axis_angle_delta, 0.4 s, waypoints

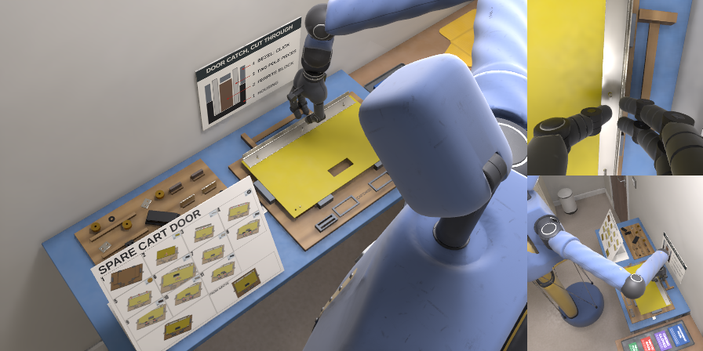R 633 -595 80, 8 -3 -100, 97 -23 9, 7, tips 0 -16 176, 15 14 178, -15 14 178. Base. Camera 17 407 1402, 36 -46 -81, -79 -62 1

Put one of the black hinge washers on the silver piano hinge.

position: -1.2 0.3 1.4; rotation: 0.22 0.97 -0.14 5.3; gripper: 0.7; thumb: 0.0 0.0 -0.1; index: 0.0 0.0 0.0; middle: 0.0 0.0 0.0
base: 0.0 0.0 0.0
